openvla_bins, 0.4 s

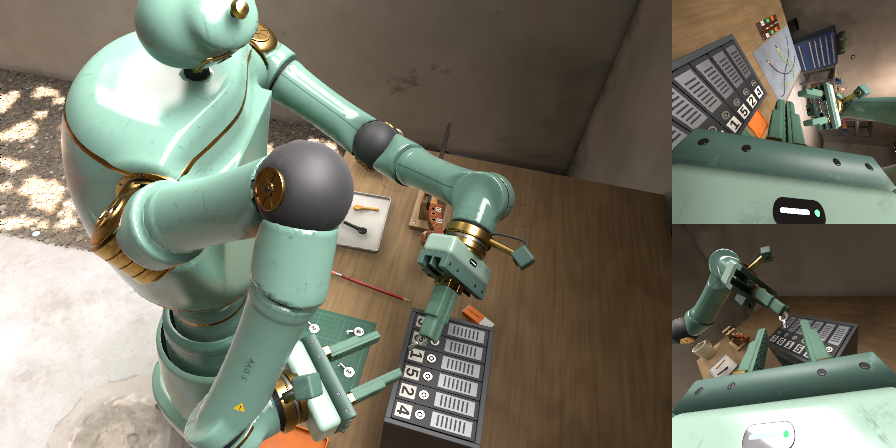R 57 173 684, 86 -25 44, 46 75 -48, 45. L 129 144 718, -41 87 -26, -63 -48 -62, 1. Camera 882, 0 -68 -73

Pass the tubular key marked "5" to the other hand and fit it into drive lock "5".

117 137 121 128 131 128 104 129 131 125 134 182 114 0
